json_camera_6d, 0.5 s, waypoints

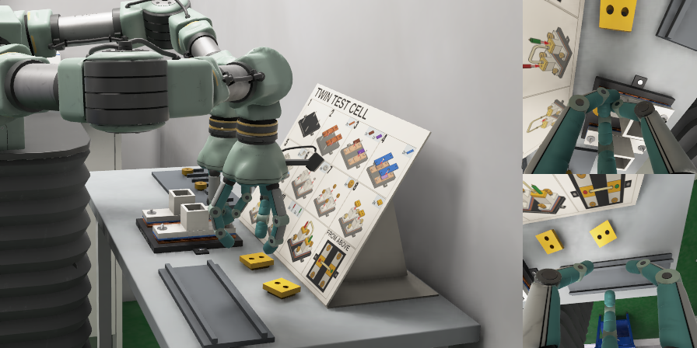R -12 94 1296, -4 96 27, -32 25 -91, 55, tips 0 -35 146, 31 17 147, -31 18 147. L -68 76 1538, -4 97 24, -41 20 -89, 4, tips 0 1 143, 10 13 141, 12 -2 134. Base. Camera 535, 4 -96 -27
{"right": {"position": [-0.012, 0.094, 1.296], "rotation": [0.945, 0.123, -0.302, -0.324, 0.245, -0.914], "gripper": 0.055, "thumb": [0.000, -0.035, 0.146], "index": [0.031, 0.017, 0.147], "middle": [-0.031, 0.018, 0.147]}, "left": {"position": [-0.068, 0.076, 1.538], "rotation": [0.912, 0.137, -0.387, -0.409, 0.202, -0.890], "gripper": 0.004, "thumb": [0.000, 0.001, 0.143], "index": [0.010, 0.013, 0.141], "middle": [0.012, -0.002, 0.134]}, "base": [0.000, 0.000, 0.000]}

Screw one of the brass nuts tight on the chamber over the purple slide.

{"right": {"position": [-0.013, 0.094, 1.296], "rotation": [0.945, 0.123, -0.303, -0.324, 0.244, -0.914], "gripper": 0.055, "thumb": [0.000, -0.035, 0.147], "index": [0.030, 0.017, 0.147], "middle": [-0.031, 0.018, 0.147]}, "left": {"position": [-0.064, 0.073, 1.550], "rotation": [0.934, 0.127, -0.335, -0.356, 0.228, -0.906], "gripper": 0.000, "thumb": [0.000, 0.008, 0.142], "index": [0.005, 0.004, 0.138], "middle": [-0.004, -0.006, 0.138]}, "base": [0.000, 0.000, 0.001]}
